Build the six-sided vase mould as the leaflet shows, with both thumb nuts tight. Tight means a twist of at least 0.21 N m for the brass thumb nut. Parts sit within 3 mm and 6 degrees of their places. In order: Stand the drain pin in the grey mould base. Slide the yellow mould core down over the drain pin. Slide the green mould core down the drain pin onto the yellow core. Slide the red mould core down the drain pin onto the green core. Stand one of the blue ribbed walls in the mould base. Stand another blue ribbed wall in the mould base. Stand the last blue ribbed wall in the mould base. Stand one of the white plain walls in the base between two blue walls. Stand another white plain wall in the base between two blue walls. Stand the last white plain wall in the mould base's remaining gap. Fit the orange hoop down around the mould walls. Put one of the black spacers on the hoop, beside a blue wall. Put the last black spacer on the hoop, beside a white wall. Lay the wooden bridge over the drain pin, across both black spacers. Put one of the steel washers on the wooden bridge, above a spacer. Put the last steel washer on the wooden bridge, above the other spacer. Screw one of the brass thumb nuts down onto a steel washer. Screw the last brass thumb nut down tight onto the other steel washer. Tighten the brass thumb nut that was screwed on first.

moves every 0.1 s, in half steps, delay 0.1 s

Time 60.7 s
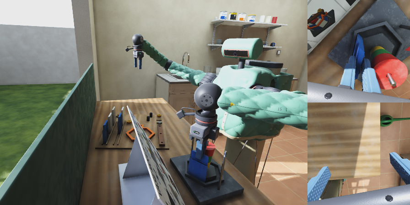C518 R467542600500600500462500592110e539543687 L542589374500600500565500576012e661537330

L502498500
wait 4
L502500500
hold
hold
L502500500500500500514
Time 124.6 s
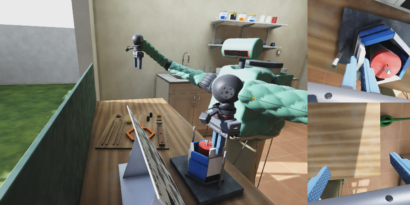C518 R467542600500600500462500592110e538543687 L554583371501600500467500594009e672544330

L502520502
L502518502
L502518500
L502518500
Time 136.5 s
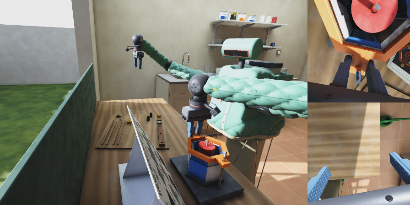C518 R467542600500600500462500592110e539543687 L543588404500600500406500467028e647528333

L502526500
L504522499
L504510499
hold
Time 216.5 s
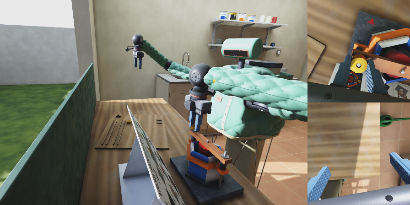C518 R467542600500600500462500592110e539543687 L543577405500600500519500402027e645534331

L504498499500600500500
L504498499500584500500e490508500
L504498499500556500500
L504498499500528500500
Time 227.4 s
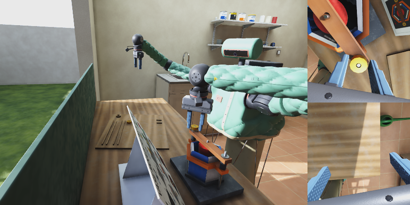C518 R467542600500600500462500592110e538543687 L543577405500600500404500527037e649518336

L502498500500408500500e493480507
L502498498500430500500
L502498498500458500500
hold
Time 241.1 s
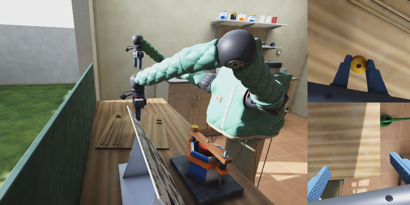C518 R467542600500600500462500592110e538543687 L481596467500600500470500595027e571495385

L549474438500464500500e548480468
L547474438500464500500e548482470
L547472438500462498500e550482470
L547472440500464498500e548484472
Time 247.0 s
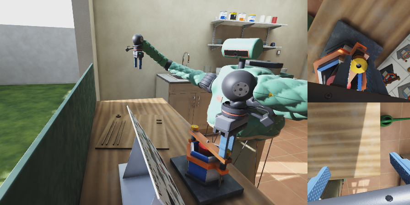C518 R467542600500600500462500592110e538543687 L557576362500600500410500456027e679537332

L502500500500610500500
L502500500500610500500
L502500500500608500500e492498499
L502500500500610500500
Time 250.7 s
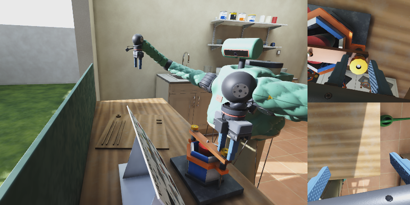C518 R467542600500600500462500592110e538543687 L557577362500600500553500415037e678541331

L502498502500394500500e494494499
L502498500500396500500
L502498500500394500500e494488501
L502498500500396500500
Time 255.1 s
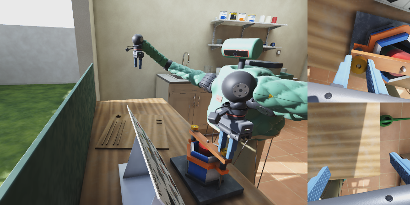C518 R467542600500600500462500592110e538543687 L557577362500600500488500599027e679539331

L504498499500606500500
L504498499500606500500e490496500
L504498499500606500500
L504498499500608500500
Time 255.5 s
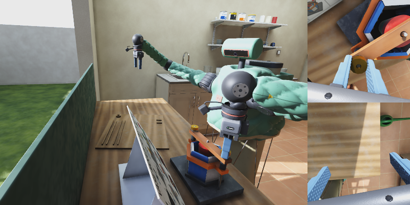C518 R467542600500600500462500592110e538543687 L557577362500600500563500577027e679540331

L504498499500606500500e490496500
L504498499500606500500
L504498499500606500500
L504498499500606500500e490496500
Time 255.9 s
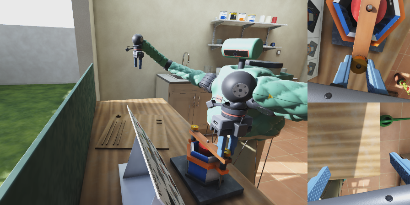C518 R467542600500600500462500592110e538543687 L557577362500600500600500498027e679541331

L502498500500606500500
L502498500500606500500
L502498500500604500500
L502498500500608500500e492496499
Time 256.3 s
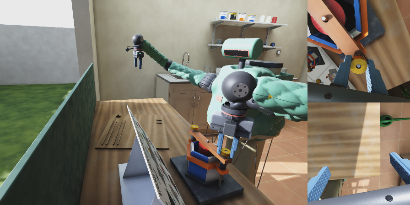C518 R467542600500600500462500592110e538543687 L557577362500600500567500426027e678542331

L502498500500604500500
L502498500500596500500
L502498500500580500500
L502498500500558500500e492494499
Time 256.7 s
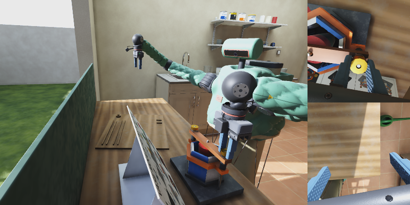C518 R467542600500600500462500592110e538543687 L557577362500600500510500400027e678542331

L502498500500526500500
hold
hold
hold
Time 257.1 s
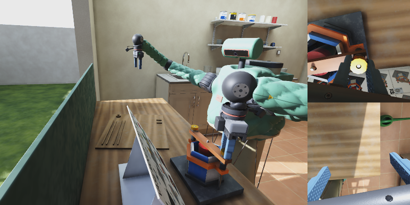C518 R467542600500600500462500592110e538543687 L557577362500600500491500400027e678542331

L502496500500500500514
L502496500500500500510
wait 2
L502498502500476500500
L502498502500432500500
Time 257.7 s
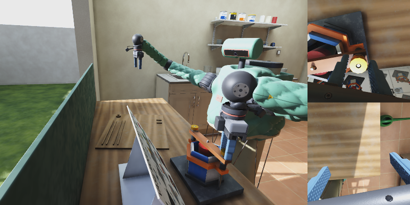C518 R467542600500600500462500592110e539543687 L557577362500600500493500400037e678542331

L502498500500402500500e492490501
L502498500500394500500
L502498500500396500500
L504498499500396500500e492494499
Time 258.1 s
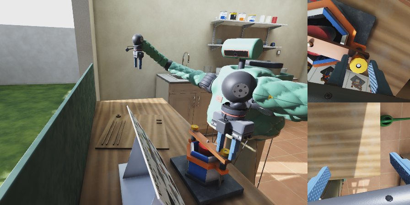C518 R467542600500600500462500592110e538543687 L557577362500600500561500421037e678541331

L504498499500396500500
L502496502500392500500e492488501
L502498502500394500500
L502496500500396500500
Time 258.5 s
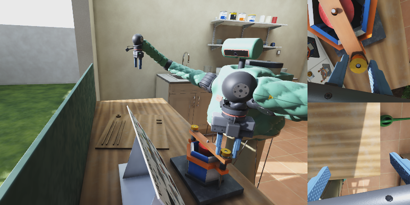C518 R467542600500600500462500592110e538543687 L557577362500600500600500498037e679540331

L502498500500394500500e492494499
L502498500500396500500
L502498502500396500500e492486501
L502498502500396500500
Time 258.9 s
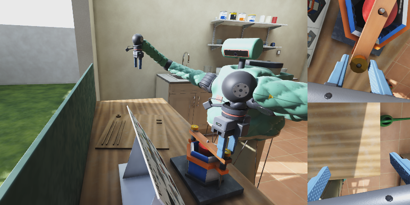C518 R467542600500600500462500592110e538543687 L557577362500600500571500571037e679539331

L502496500500394500500
L502498500500394500500e492494499
L502498500500394500500
L504498499500394500500e492490501
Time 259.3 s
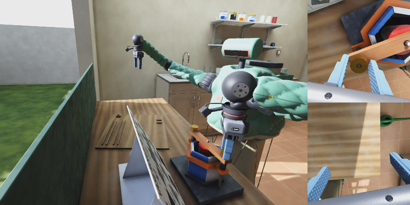C518 R467542600500600500462500592110e538543687 L557577362500600500497500600037e679539331

L504500499500394500500
L502498502500396500500e492488501
L502496502500396500500
L502496500500396500500
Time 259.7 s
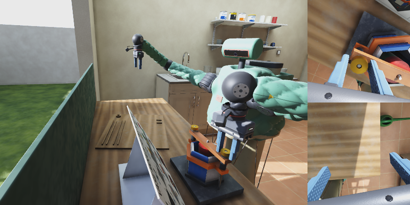C518 R467542600500600500462500592110e538543687 L557577362500600500433500574037e679538332

L502498500500394500500e492494499
L502498500500394500500
L502498502500392500500e494488501
L502500500500394500500
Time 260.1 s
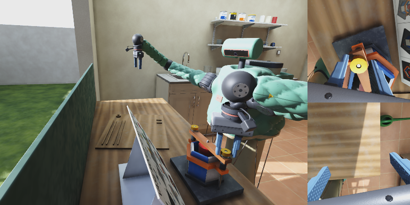C518 R467542600500600500462500592110e538543687 L557577362500600500400500503037e679537332

L502496500498402500500e494488501
L502498500498420500500
L502496502500444502500
L502498502500476502500
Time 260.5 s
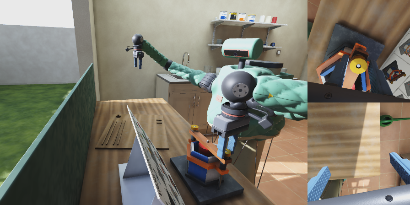C518 R467542600500600500462500592110e538543687 L557577362500600500420500440037e679536332

hold
L502498500500500500500
L502498500500500500463
hold
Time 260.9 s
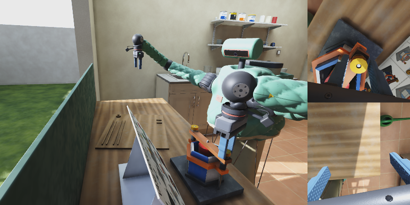C518 R467542600500600500462500592110e538543687 L557577362500600500424500435037e679537332

hold
hold
L504498499500524500500
L502498500500566500500e492494499
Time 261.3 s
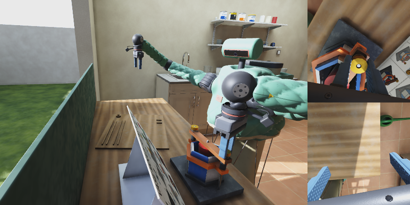C518 R467542600500600500462500592110e538543687 L557577362500600500420500440027e679537332

L502498500500598500500
L502498500500604500500e490496500
L502498500500604500500
L502498500500606500500
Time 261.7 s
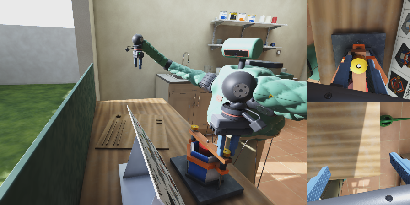C518 R467542600500600500462500592110e538543687 L557577362500600500403500523027e679537332

L504498499500606500500e490498500
L504498499500606500500
L502498500500606500500
L502498500500606500500e490494500
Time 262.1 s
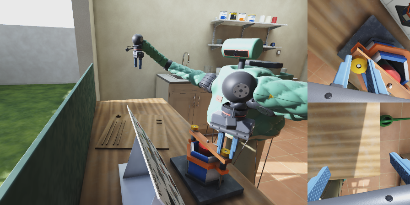C518 R467542600500600500462500592110e538543687 L557577362500600500449500586027e679539331

L502498500500606500500
L502498500500608500500
L502498500500606500500e489500498
L502498500500604500500
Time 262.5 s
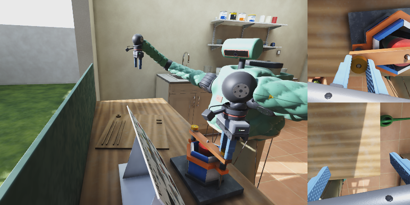C518 R467542600500600500462500592110e538543687 L557577362500600500517500599027e679539331

L502498500500604500500
L502498500500606500500e492498499
L502498500500608500500
L502498500500604500500
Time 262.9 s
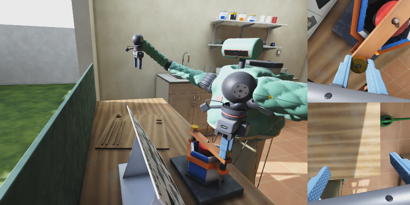C518 R467542600500600500462500592110e538543687 L557577362500600500588500548027e679540331

L502498500500606500500e492494499
L502498500500608500500
L502498500500604500500
L502498500500604500500e491502497
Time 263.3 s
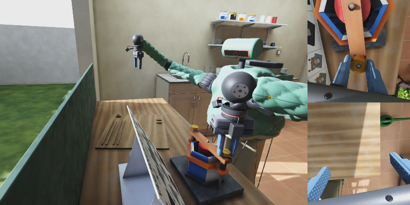C518 R467542600500600500462500592110e538543687 L557577362500600500595500470027e678541331

L502498500500606500500
L502498500500606500500e494496499
L502498500500608500500
L502498500500606500500
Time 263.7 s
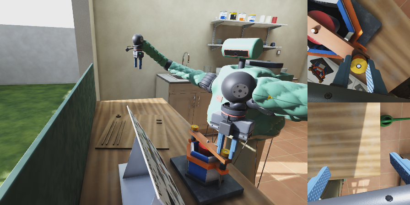C518 R467542600500600500462500592110e538543687 L557577362500600500544500410027e678541331

L502498500500596500500e492496499
L502498500500584500500
L502498500500556500500
L502498500500524500500
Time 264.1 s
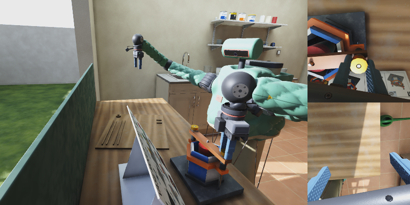C518 R467542600500600500462500592110e538543687 L557577362500600500493500400027e678542331

hold
hold
L502498500500500500515
L502498500500500500510
hold
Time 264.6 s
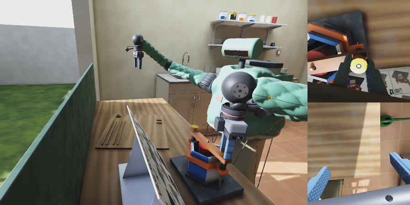C518 R467542600500600500462500592110e538543687 L557577362500600500492500400035e678542331

hold
L504496501500492500500
L504496501500456500500
L502498500500416500500e494494499
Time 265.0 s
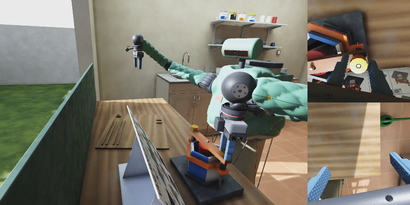C518 R467542600500600500462500592110e538543687 L557577362500600500499500400037e678542331

L502498500500398500500
L502496500500396500500e494488501
L502498500500394500500
L502496502500396500500
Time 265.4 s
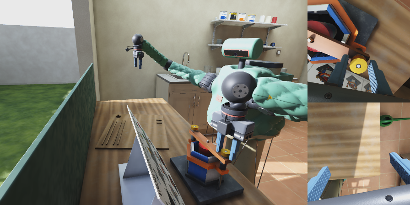C518 R467542600500600500462500592110e538543687 L557577362500600500575500434037e678541331

L502500502500394500500e494494499
L502498500500394500500
L502496500500394500500e494488501
L502498500500394500500
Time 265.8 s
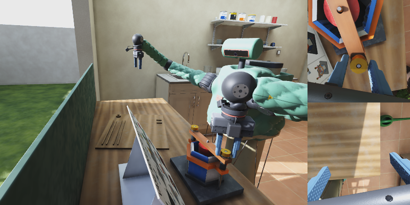C518 R467542600500600500462500592110e538543687 L557577362500600500600500499037e679540331

L502496502498394500500
L502498502500394500500e492494499
L502500500500394500500
L504498499500392500500e492488501
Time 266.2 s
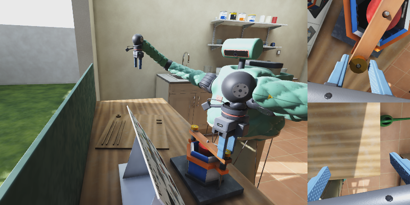C518 R467542600500600500462500592110e538543687 L557577362500600500570500571037e679540331

L504498499500396500500
L502496500500396500500
L502498500500396500500e492494499
L502498502500396500500
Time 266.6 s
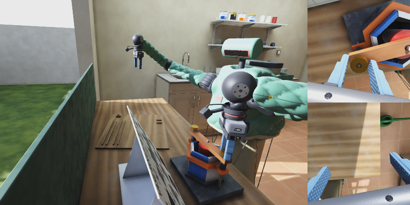C518 R467542600500600500462500592110e538543687 L557578362500600500497500600037e679539331

L502498502500396500500e494488501
L502498500500392500500
L502496500500394502500
L502498500500394500500e494488501
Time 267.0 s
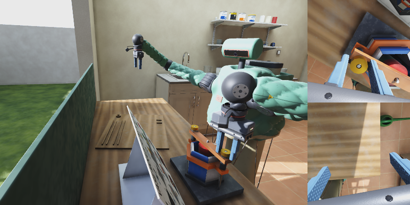C518 R467542600500600500462500592110e538543687 L557577362500600500426500568037e679538331

L502498500500392500500
L502496502500394500500
L504498501500396500500e492490501
L502498500500398500500
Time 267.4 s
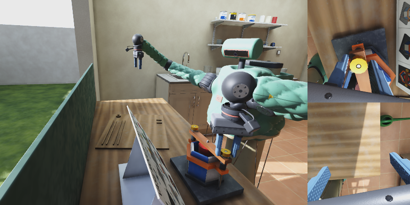C518 R467542600500600500462500592110e538543687 L557577362500600500400500493037e679537332

L502496500498410500500
L502498500500428500500e492488501
L502498500500460500500
hold
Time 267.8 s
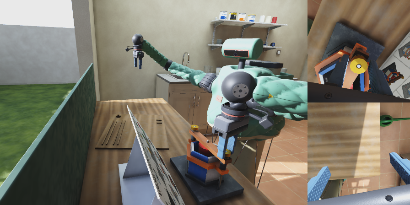C518 R467542600500600500462500592110e538543687 L557577362500600500422501437037e679536332

L502498502500498502500
L502498502500500502463
hold
hold
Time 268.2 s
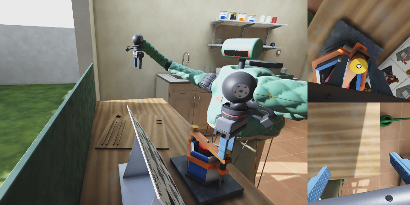C518 R467542600500600500462500592110e538543687 L557577362500600500424500435027e680536332

hold
L502498500500508500500
L502498500500544500500
L502498500500584500500
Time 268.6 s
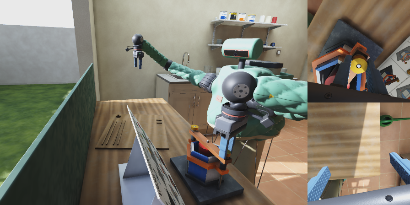C518 R467542600500600500462500592110e538543687 L557577362500600500415500447027e680536332

L502498500500602500500e488500498
L502498500500606500500
L502498500500604500500e490494500
L502498500500604500500
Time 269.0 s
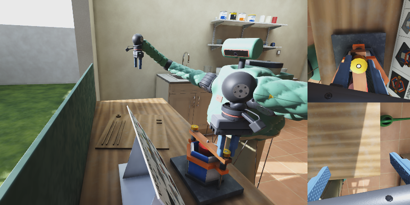C518 R467542600500600500462500592110e538543687 L557577362500600500401500513027e679537332

L502498500500606500500
L502498500500606500500e492496499
L502498500500606500500
L502498500500606500500
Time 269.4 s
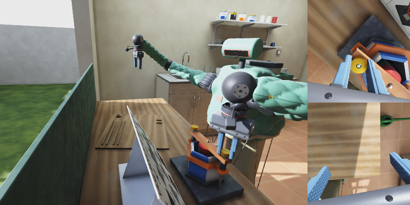C518 R467542600500600500462500592110e538543687 L557578362500600500440500580027e679538331

L502498500500606500500e491502497
L502498500500606500500
L502498500500606500500e492496499
L502498500500608500500
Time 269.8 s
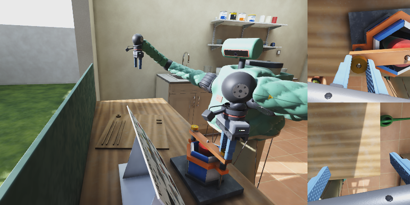C518 R467542600500600500462500592110e538543687 L557578362500600500517500599027e679539331

L502498500500606500500
L502498500500604500500e492496499
L502498500500606500500
L502498500500608500500
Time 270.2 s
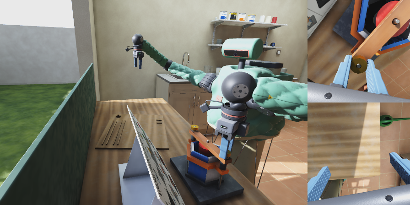C518 R467542600500600500462500592110e538543687 L557578362500600500583500556027e679540331

L502498500500604500500e492496499
L502498500500604500500
L502498500500606500500
L502498500500608500500e491502497
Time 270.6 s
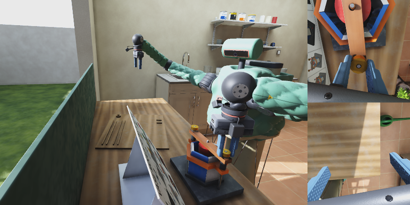C518 R467542600500600500462500592110e538543687 L557578362500600500595500469027e678541331

L502498500500604500500
L502498500500606500500e492496499
L502498500500604500500
L502498500500602500500
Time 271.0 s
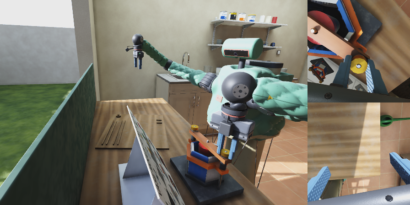C518 R467542600500600500462500592110e538543687 L557578362500600500544500410027e678541331

L502498500500592500500e490496500
L502498500500570500500
L502498500500542500500
hold
